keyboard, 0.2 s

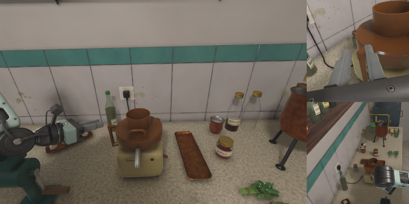R -219 295 452, 68 21 70, 73 -10 -68, 24. Camera 541, -1 42 91, 100 2 0

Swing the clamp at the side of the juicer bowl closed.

> a6 r35 s3 k6 e6 j1 z40
